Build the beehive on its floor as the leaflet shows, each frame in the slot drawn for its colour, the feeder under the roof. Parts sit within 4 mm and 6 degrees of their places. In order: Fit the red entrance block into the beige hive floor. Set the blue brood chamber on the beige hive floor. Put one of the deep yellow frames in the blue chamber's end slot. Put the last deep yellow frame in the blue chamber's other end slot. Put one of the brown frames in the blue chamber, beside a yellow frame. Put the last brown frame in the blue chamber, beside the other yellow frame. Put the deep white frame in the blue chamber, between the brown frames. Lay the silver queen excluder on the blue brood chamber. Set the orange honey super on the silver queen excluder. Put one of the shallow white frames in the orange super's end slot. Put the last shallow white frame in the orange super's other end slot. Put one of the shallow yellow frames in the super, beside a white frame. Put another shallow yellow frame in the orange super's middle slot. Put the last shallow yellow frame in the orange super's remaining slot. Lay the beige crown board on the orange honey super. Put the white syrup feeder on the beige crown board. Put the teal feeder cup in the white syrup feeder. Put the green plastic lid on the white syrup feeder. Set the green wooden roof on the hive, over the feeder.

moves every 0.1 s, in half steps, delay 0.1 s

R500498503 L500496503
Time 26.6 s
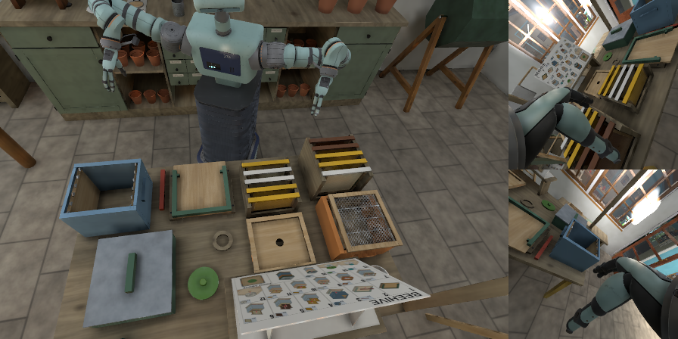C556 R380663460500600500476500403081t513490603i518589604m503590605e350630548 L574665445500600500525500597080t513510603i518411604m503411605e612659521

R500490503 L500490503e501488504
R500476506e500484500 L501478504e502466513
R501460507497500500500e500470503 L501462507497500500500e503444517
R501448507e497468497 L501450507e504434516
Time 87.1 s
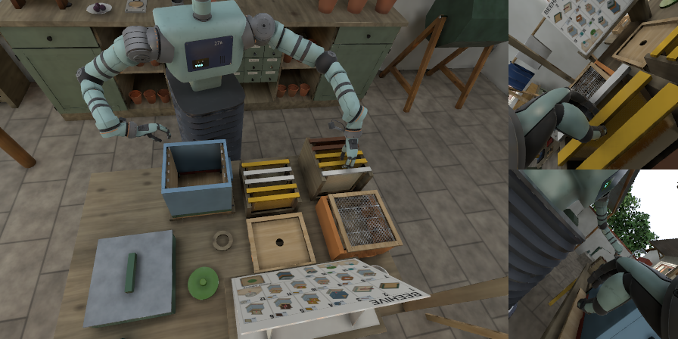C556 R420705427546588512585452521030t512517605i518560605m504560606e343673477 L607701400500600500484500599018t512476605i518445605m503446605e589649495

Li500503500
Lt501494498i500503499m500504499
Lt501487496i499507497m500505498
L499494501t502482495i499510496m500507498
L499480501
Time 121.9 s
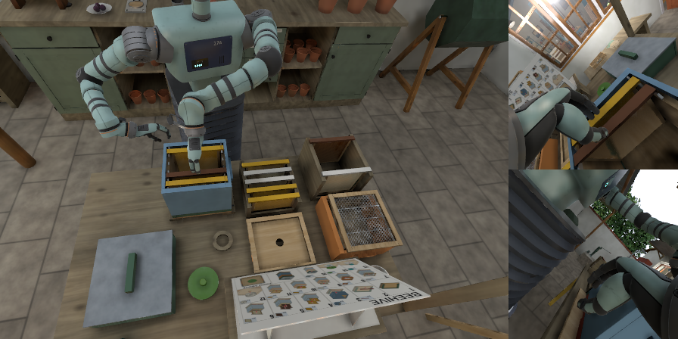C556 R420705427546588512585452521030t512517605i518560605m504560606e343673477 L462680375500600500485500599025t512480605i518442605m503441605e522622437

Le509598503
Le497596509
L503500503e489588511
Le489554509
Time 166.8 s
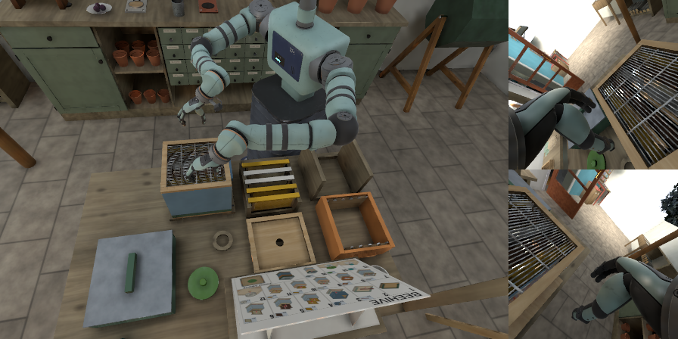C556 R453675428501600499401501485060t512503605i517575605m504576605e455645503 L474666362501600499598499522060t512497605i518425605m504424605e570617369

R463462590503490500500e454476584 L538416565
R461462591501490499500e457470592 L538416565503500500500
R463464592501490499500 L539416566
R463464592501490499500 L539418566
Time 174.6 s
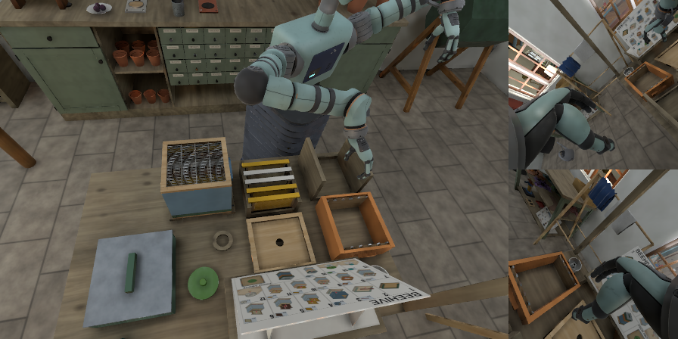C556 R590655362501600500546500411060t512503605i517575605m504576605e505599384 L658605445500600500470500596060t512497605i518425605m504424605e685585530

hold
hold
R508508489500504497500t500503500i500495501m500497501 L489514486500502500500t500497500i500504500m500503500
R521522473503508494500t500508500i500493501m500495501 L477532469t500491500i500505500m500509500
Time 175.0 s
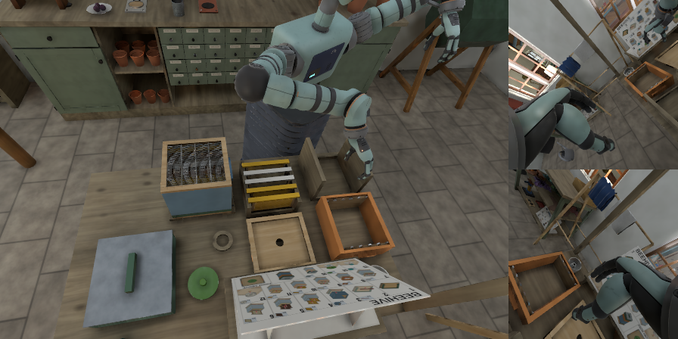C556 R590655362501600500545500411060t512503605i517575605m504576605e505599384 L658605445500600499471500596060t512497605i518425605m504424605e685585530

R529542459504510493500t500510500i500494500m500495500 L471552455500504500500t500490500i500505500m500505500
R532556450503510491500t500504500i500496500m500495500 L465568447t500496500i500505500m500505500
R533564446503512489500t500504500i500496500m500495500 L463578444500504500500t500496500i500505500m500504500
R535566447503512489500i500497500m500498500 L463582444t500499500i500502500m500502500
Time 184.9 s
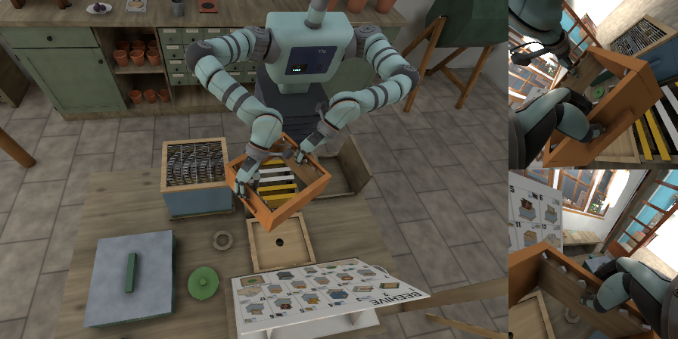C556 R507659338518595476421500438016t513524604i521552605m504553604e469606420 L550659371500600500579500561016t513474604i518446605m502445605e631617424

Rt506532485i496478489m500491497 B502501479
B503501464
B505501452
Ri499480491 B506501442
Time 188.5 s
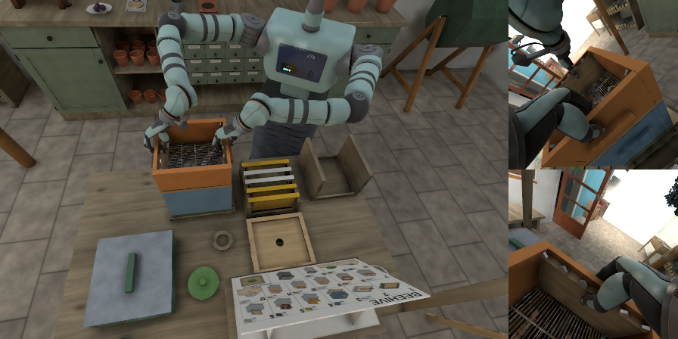C556 R433667379505596473401500484016t512524604i514552604m504553605e441610468 L487667387500600503599500515016t512474604i518446605m503445605e584623394

Rt506533484i503482493m500490496
Lt504468484
hold
Rt505533484i500480491 L504494504499498499500
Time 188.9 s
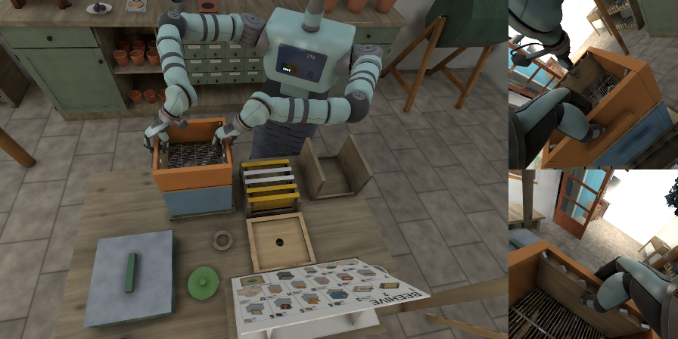C556 R434667379505596473401500484016t513524604i517552605m504553605e441609468 L487666387500600503599500515016t513474604i518446605m503445605e584622394

R503490500497500500500
R503494500t505532485i501481492 L507498504497500500500
R503500503i503483493 L507502504
R503500503 L506504503
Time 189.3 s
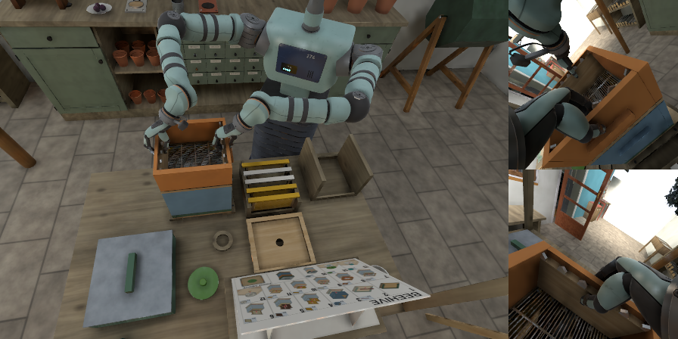C556 R434667379505596472401500484016t512524604i517552605m504553605e440610468 L487667388500600501599500516016t513474604i518446605m503445605e584622394

Ri500481492
hold
hold
Rt504531486i500482493 Lt503469485i499523489
Rt501516495i499491497m500495498 Lt501484495i499512496m501506498
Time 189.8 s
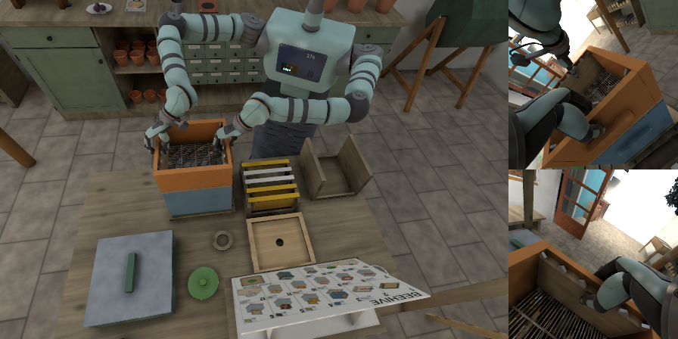C556 R434668379505596472401500484016t512524604i516552605m504553605e440610468 L487668388500600501599500516016t512474604i517446605m503445605e584622394

Rt499500500i499500500m499500500 Lt500501500i501500500m500500501
R501492501t500499500i500501500m500501500 L506494503i501499500m500499500
Rt500499500i501502500m500502500 Lt500501500i501498500m500498500
R504492501t501499499i501503500m500503500 L503494503t500502500i500499500m500498499
R504488501t501498499i500504500m500504500 L503490503t500503500i500498500m500497500
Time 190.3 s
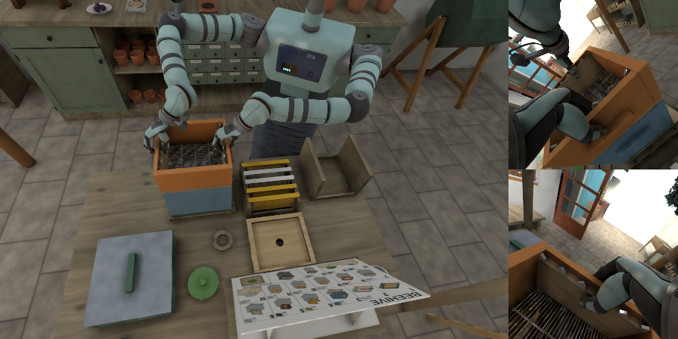C556 R434667379505596472401500484021t512520605i517554605m503555605e440610468 L487667388500600501599500516021t512476604i518443605m503442605e584622394

R503480503t501495499i500506500m500506500 L503482503t500507500i500495500m500495500
R503470503t500497500i501504500 L504472501t500506500m500497500
R504454501i501503500 L504454501t500504500i500498500m501499500
R504440501 L503440503
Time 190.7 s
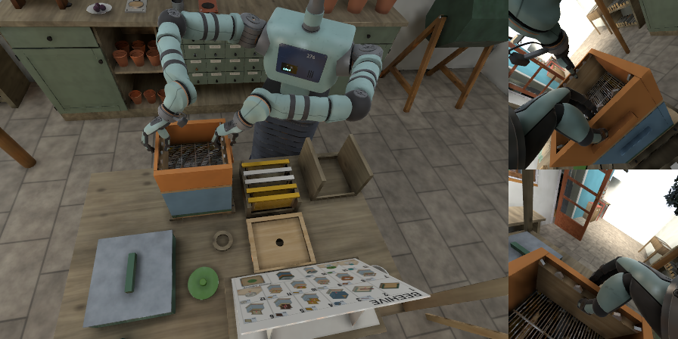C556 R434663379505596472401500484030t513517604i517559605m503560605e441608468 L487663388500600501599500516031t512482604i518438605m503439605e584621395

R503440503t500501500 L504440501
R501450501 L504450501
R503470500 L501470501
L501488501
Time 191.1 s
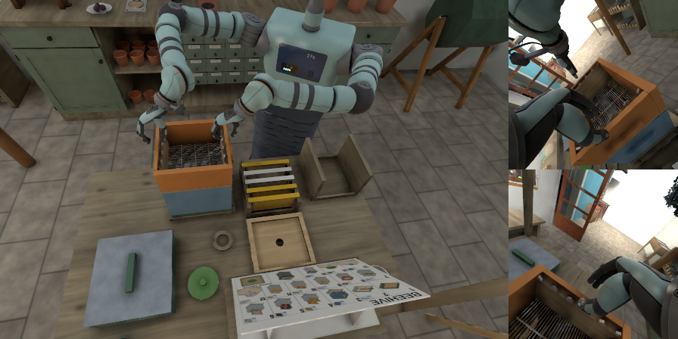C556 R434651379505596472401500484030t513518604i517560605m503560605e441604469 L487652388500600501599500516031t512482604i518439605m504439605e583614396

hold
hold
hold
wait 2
L501496501
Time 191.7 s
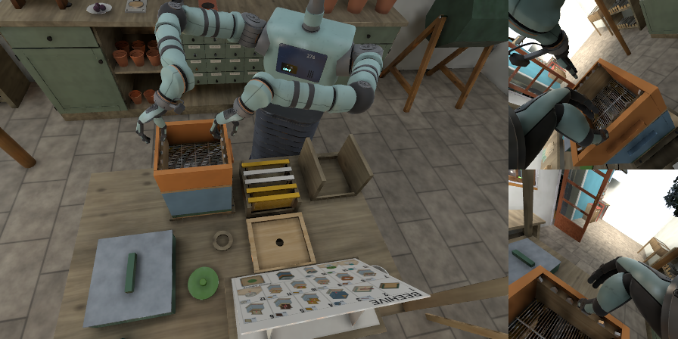C556 R434651379505596472401500484030t513518604i517560605m503560605e441604469 L487652388500600501599500516031t512482604i518439605m504439605e583614396

hold
hold
hold
R503490503 L506492503
R504476504e503494497 L504478504e497496506
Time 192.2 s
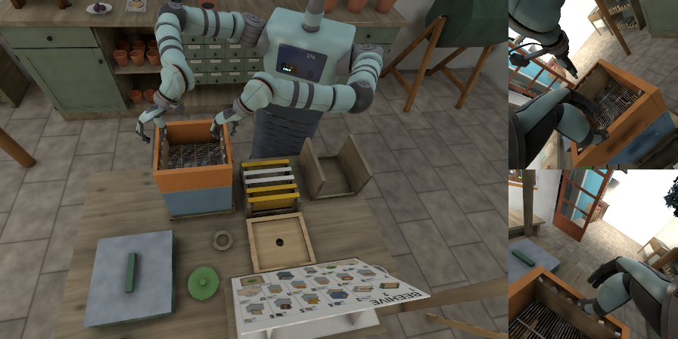C556 R434651379505596472401500484030t513518604i517560605m503560605e441604469 L487651388500600501599500516031t512482604i518439605m504439605e583614396

R504458504499500501500e504486499 L504460504499500501500e494488511
R504446504e506476497 L504448504e493478516
R504442504e507474496 L504444504e492476517
R503446503e507476496 L504448501e490474516
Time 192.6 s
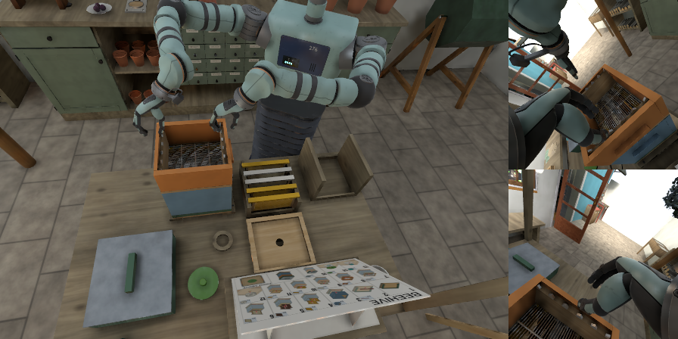C556 R434640380504596472401500484030t513518604i517560605m503560605e442598470 L487640388500600501599500516031t512482604i518439605m504439605e583609398

R503458500e508478494 L503458500e492476514
R501466499e507480496 L501466499e493478513
R501466499e506482494 L501466499e493480513
R503464500e506482494 L504466501e492480514
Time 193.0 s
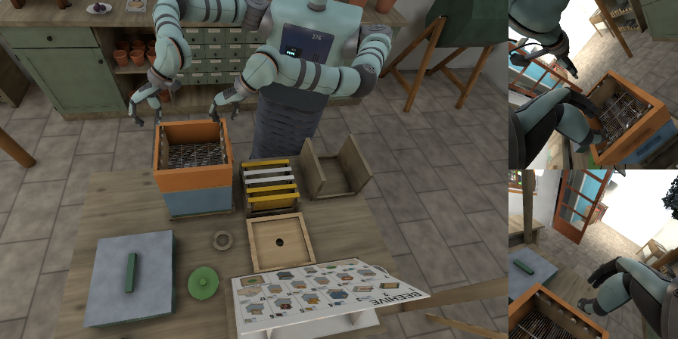C556 R434632379504596472401500484030t513518604i517560605m503560605e443593470 L487632388500600501599500516031t512482604i518439605m504439605e581603401

R503468503e506482494 L504466501e492480514
R506480503e504494493 L503480503500500500500e492490511
R504494501500500500500e503508491 Le493504507
L503500500
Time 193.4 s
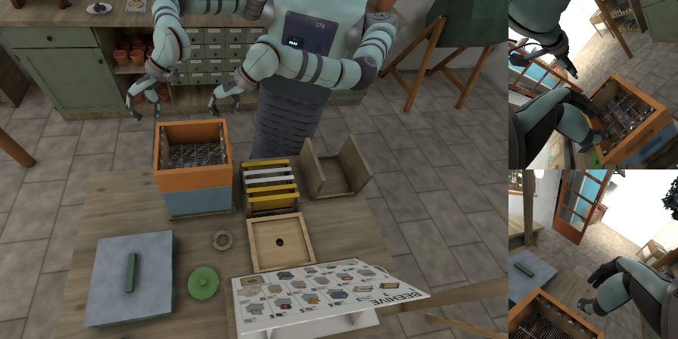C556 R434628379504596472401500484030t513518604i517560605m503560605e444591470 L487628388500600501599500516031t512482604i518439605m504439605e581601403

hold
hold
hold
R526494505501492501500i500501500m500501500 L528500497
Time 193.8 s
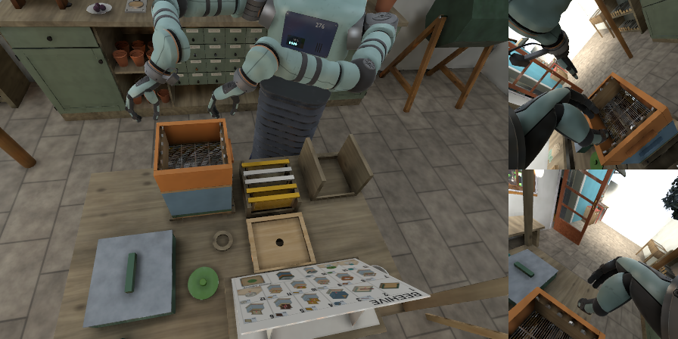C556 R434628379504596472401500484030t513518604i517560605m503560605e444591470 L487629388500600501599500516031t512482604i518439605m504439605e581601403

R551498508504482501500t501508499i500496500m500498500 L554506491
R574508508504476501500t500501500i500499500m500499500 L576520482
R589520509504472501500t500507499i500496499m500498500 L589532478
R599528510507468501500t501516496i500489498m500494499 L596540476
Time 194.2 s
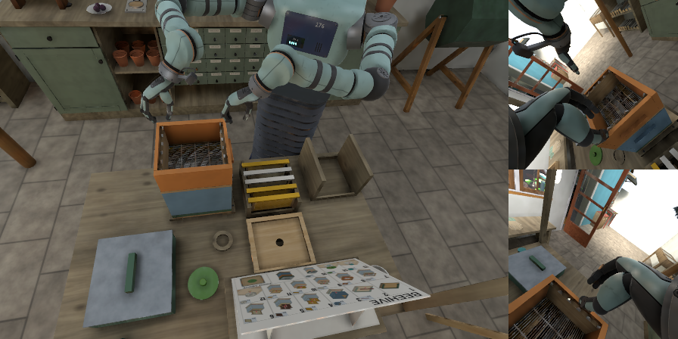C556 R445630380507597475405499470025t513521604i517558605m503560605e443591470 L499632385500600500599500516031t512482604i518439605m504439605e591605398

R601532512507468501500t500501500i500499500m500500501 L596544476
R601534512506468500500t501507498i500495499m500497499 L596546476
R601534512504468501500t499490503i500507502m500502501 L596546476
R601534512506470503500 L597548478
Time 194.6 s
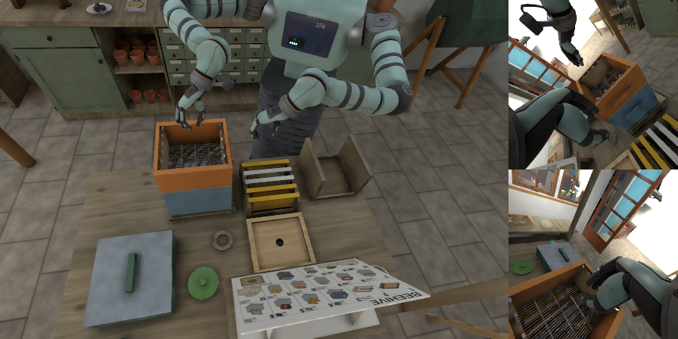C556 R470639383511598482416499445014t513528602i517553604m503557604e445595467 L522644379499600500599501516031t512482604i518439605m504439605e616615395

R602534510506470503500 L597548478
R602534510506470503500i500502500 L596548476
R599536510504468501500 L596548476
R598538512503468503500 L596548476
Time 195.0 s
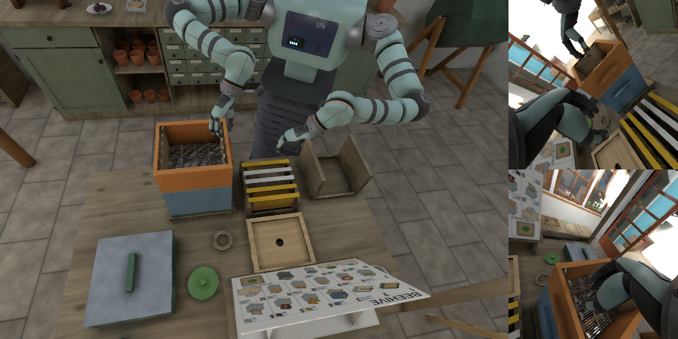C556 R492648385512599489431500428025t512521605i517559605m503558605e450600460 L543655373499600500599501516031t512482604i518439605m504439605e635622398

R598540512504468504500 L593548476
R593546510504468504500 L592548478
R588554510503466503500 L592548478
R582562510501464504500 L592548478
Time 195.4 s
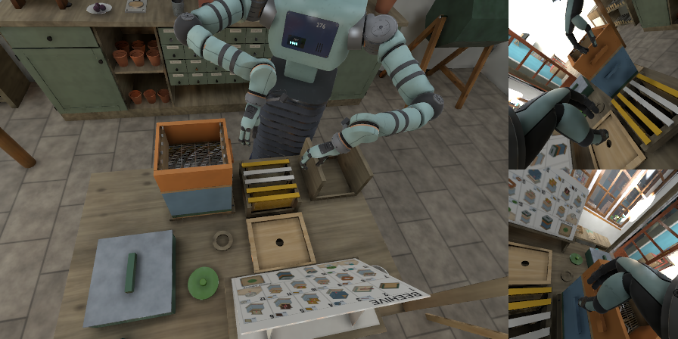C556 R513659387510599494451500413025t512520605i517559605m503558605e458607452 L564667368499600501599501516031t512482604i518439605m504439605e651627405

R574570510503464506500 L587548479499500499500
R564578509503464506500 L575544484
R551586508501464504500e530554490 L562538485
R538594507501464504500e525554497 L544532490
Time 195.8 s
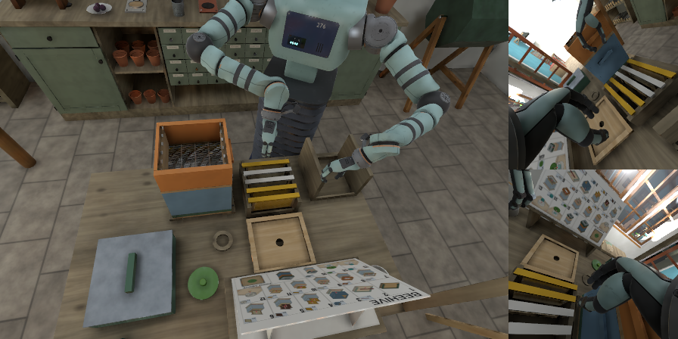C556 R528677389506600499477500403026t512520605i517559605m503558605e465619448 L581677363499600500599501516031t512482604i518439605m504439605e660630412

R530596507500466506500e523556503 L528524494
R520598505499466504500e520554505 L513512498
R510598504499468504500
R503586503499474504500 L500496503
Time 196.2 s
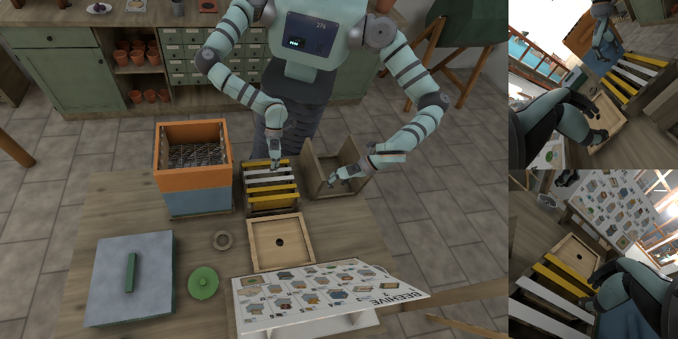C556 R533696390502600501500501400026t512520605i517559605m503558605e469627449 L585681362500600500599500516031t512482604i518439605m504439605e661631413

R499572501499478504500
R496556501499486501500
R497540503500492500500
R496518501
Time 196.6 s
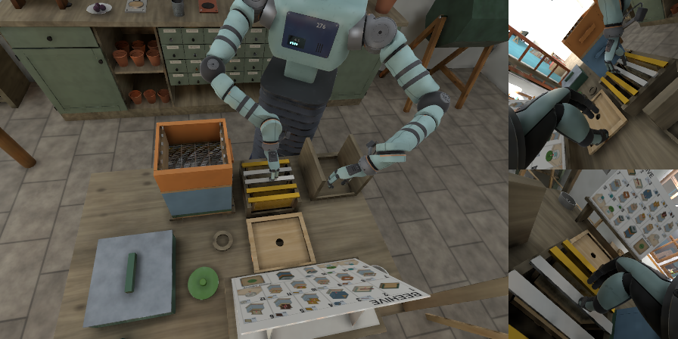C556 R533712390500600501515501401026t512520605i517559605m503558605e473637451 L586681362500600500599500516031t512482604i518439605m504439605e661631414

R497504503
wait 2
R499496501
hold
R497496503 L497496503
R494498503 L494496503
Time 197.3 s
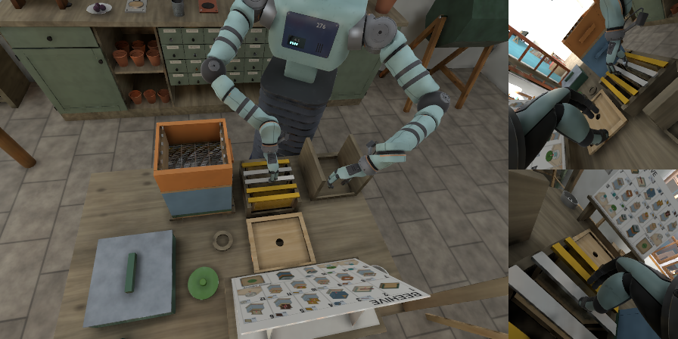C556 R533713390500600501515501401026t512520605i517559605m503558605e473637451 L585681362500600500599500516031t512482604i518439605m504439605e661631413

R493498501 L494496503
hold
R499496501
hold
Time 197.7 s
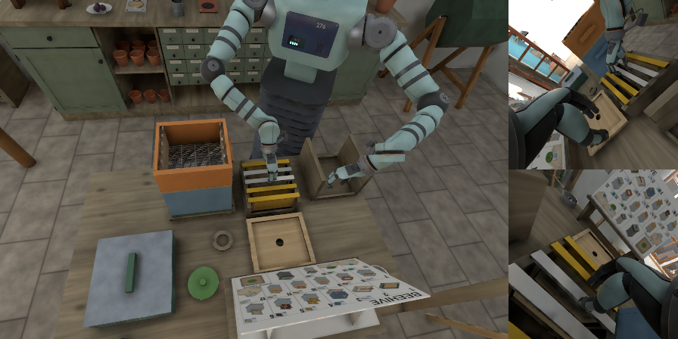C556 R532713390500600501515501401026t512520605i517559605m503558605e473637451 L585681362500600500599500516031t512482604i518439605m504439605e661631413

R500500503
R501514504497500500500e508506500
R501530504
R500532503
R497524503
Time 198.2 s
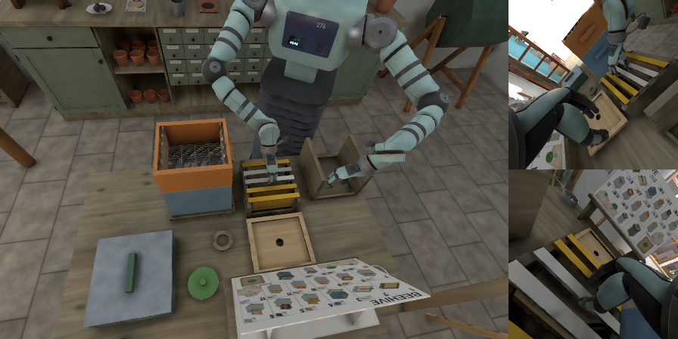C556 R533718390500600500515500401026t512520605i517559605m503558605e475640452 L585681362500600500599500516031t512482604i518439605m504439605e661631413

R499512504
Rm500501500
hold
hold
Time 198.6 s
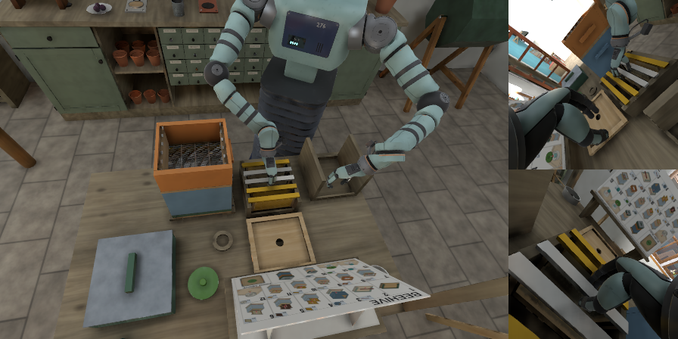C556 R533721390500600499515499401025t512520605i517559605m503557605e476642452 L585681362500600500599500516031t512482604i518439605m504439605e661631413

Rt500507499i500495500m500496500
Rt500507500
Ri500495500m500495500
Rt501500500i500494500m500500501
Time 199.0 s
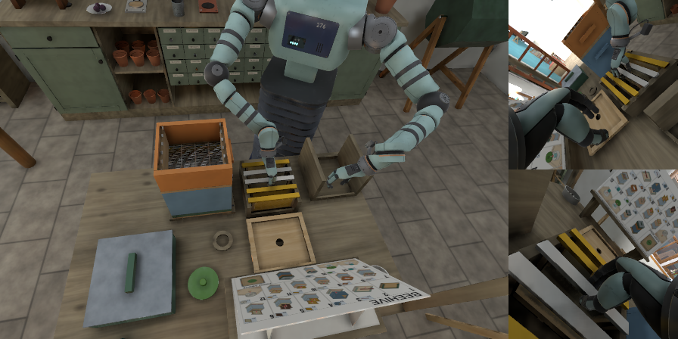C556 R533721390500600500515500401018t512525605i517555606m503555605e476642452 L585681362500600500599500516031t512482604i518439605m504439605e661631413

Rt501504498i500497499m500499499
Rt501510497i500494498m500497499
Rt501516495i500492497m500495498
Rt501516495i500491497
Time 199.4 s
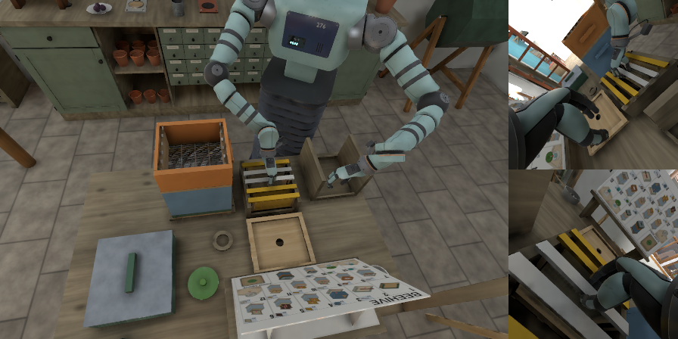C556 R533721390500600500515500401017t513525604i518554605m503554605e476642452 L585681362500600500599500516031t512482604i518439605m504439605e661631413

R499486501m500495498
R499470501
R499450501
R500430503
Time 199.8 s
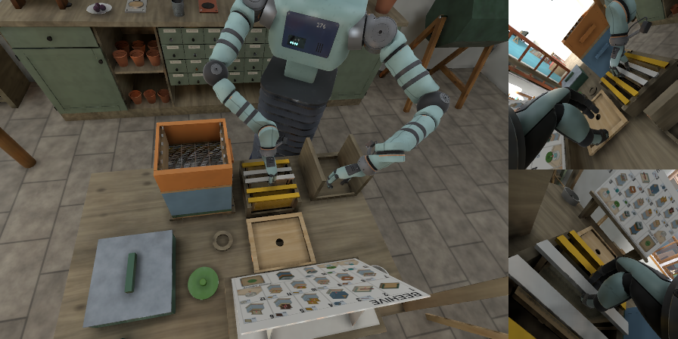C556 R533717390500600499515500401015t513526604i518553605m503554605e474639452 L585681362500600500599500516031t512482604i518439605m504439605e661631413

R500414503e476444485
R499400501
R499392501
R500388503
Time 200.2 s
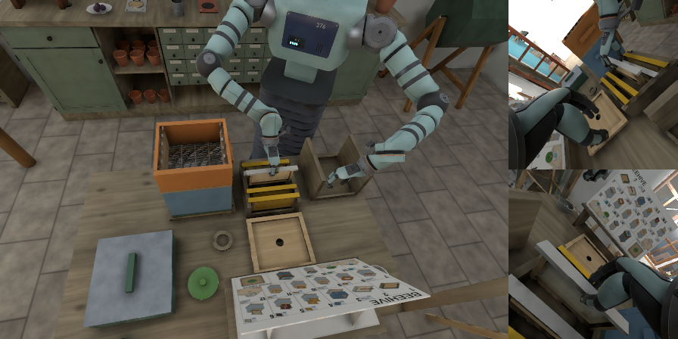C556 R532697390500600499515499401015t513526604i518553605m503554605e468626449 L585681362500600500599500516031t512482604i518439605m504439605e661631413

R500390503e481422490
R500390503
R499388501
R496388501
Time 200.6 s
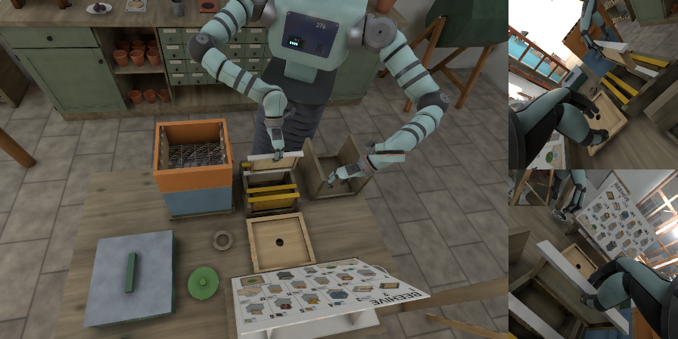C556 R533674390500600499515499401015t513526604i518553605m503554605e464610447 L585681362500600500599500516031t512482604i518439605m504439605e661631413

R492388500
R486390497
R474394495
R460400489
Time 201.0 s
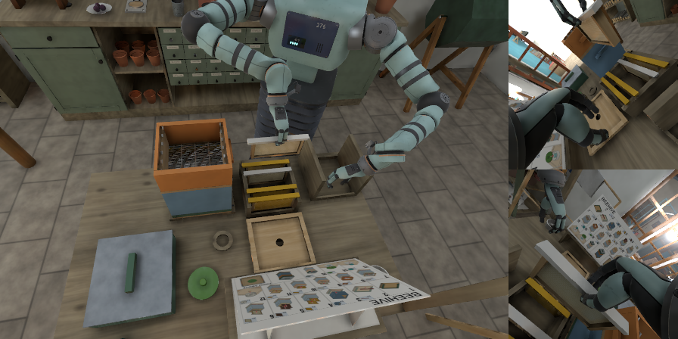C556 R530650389500600499515499401015t513526604i518553605m503554605e461594450 L585681362500600500599500516031t512482604i518439605m504439605e661631413

R443410484
R428424480
R413442474
R403462470
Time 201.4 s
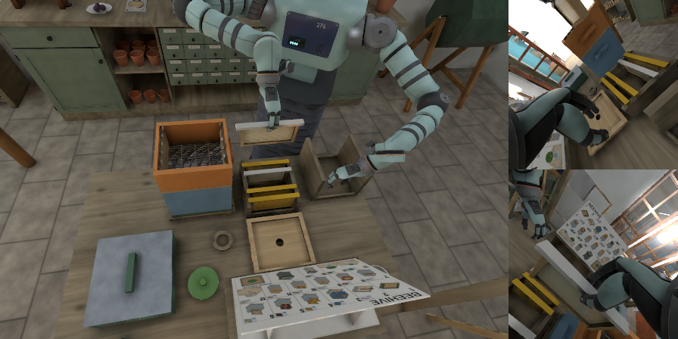C556 R519634385500600500515500401015t513526604i518553605m503554605e457587455 L585681362500600500599500516031t512482604i518439605m504439605e661631413

R401480470
R399492469500500500500
R399502469
R399504469
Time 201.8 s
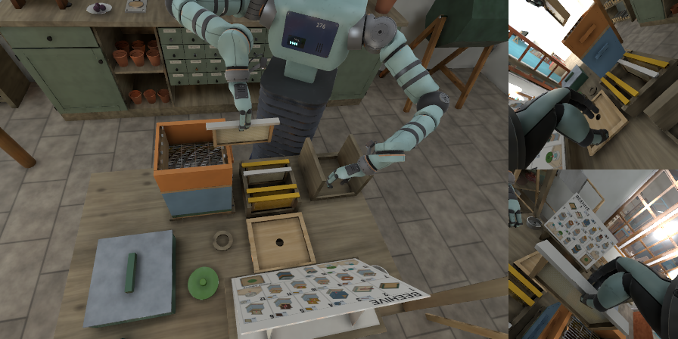C556 R495629377500600500515500401015t512526604i518553605m503554605e449590462 L585681362500600500599500516031t512482604i518439605m504439605e661631413

R401506470
R402508471
R413510474499500501500
R428510480
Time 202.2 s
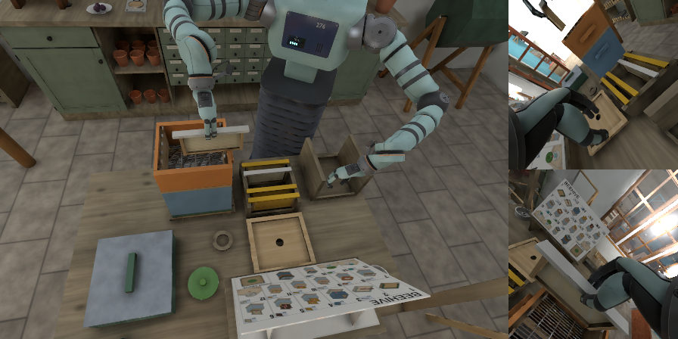C556 R473632369500600500516500401015t512526604i518553605m503554605e448595462 L585681362500600500599500516031t512482604i518439605m504439605e661631413

R447514485
R472518492
R487516499
hold
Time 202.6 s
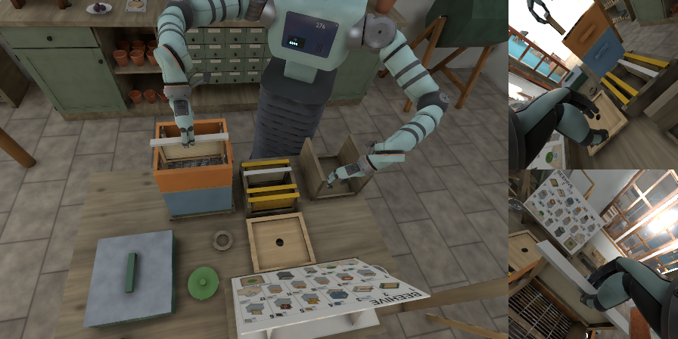C556 R463636366500600500516500401015t512526604i518553605m503554605e449598461 L585681362500600500599500516031t512482604i518439605m504439605e661631413

R500498503
hold
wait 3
R501496504
R503496506
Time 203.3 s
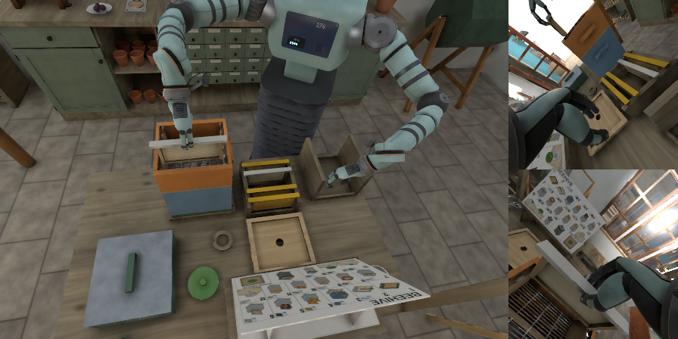C556 R463636366500600500516500401015t512526604i518553605m503554605e449598461 L585681362500600500599500516031t512482604i518439605m504439605e661631413

Ri499490497
hold
hold
R500520503
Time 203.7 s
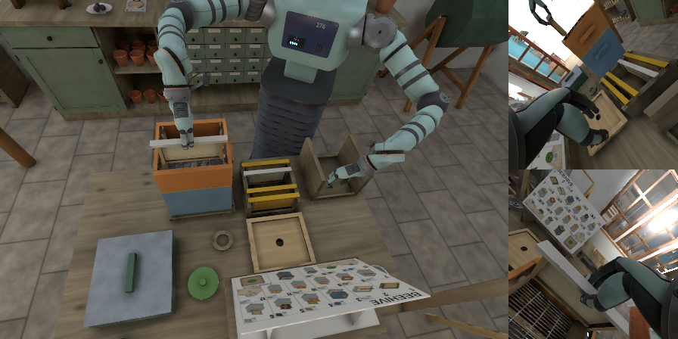C556 R463636366500600500516500401015t512526604i517554605m503554605e449598462 L585681362500600500599500516031t512482604i518439605m504439605e661631413

R499544504500502500500e499518504
R499562504e499526504
R500568503497502500500e500534500
R500566503
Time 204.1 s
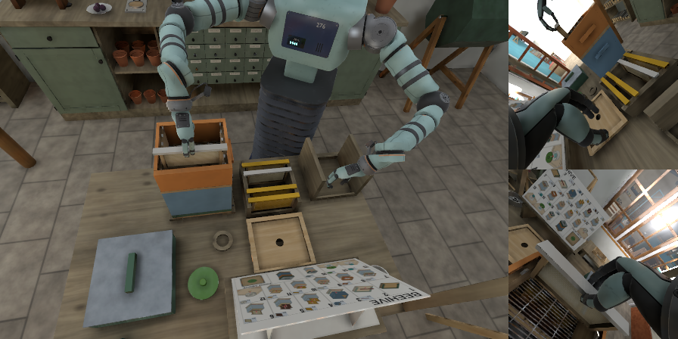C556 R463650366500600499514499401015t512526604i517554605m503554605e448604462 L585681362500600500599500516031t512482604i518439605m504439605e661631413

R501554504
R501540504
R500528503
R500514503
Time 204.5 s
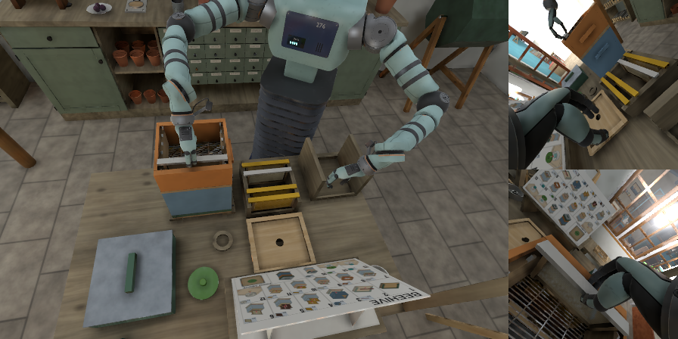C556 R463660366500600499514499401015t512526604i517553605m503554605e448609462 L585681362500600500599500516031t512482604i518439605m504439605e661631413

hold
hold
hold
Rt501511497i500493498m501497499
